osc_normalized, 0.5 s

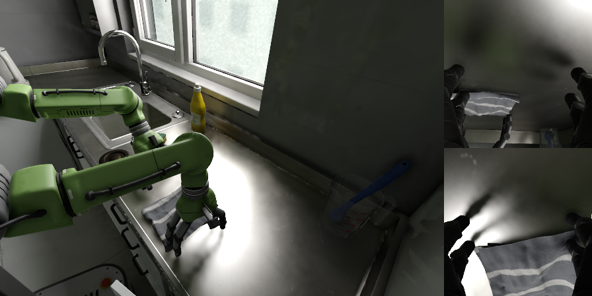R 488 -149 16, 0 -7 -100, -99 -13 1, 115, tips 18 -66 147, 18 65 147, -18 71 146, -18 -67 147. L 462 93 30, 24 -44 -87, 88 48 1, 126, tips 18 72 147, 18 -72 146, -18 -72 146, -18 72 146. Camera 380 -439 513, 40 71 -59, 89 -46 5

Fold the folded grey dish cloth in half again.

[0.006, 0.001, -0.001, 0.000, 0.000, 0.000, -0.83, 0.000, 0.000, 0.000, 0.000, 0.000, 0.000, 0.000, -0.041, 0.004, 0.000, 0.000, 0.000, 0.000, 0.000, 0.000, 0.000, 0.000, 0.000, -1.00, 0.000, 0.000, 0.000, 0.000, 0.000, 0.000, 0.000, 0.000, 0.000, 0.000, 0.000, 0.000]
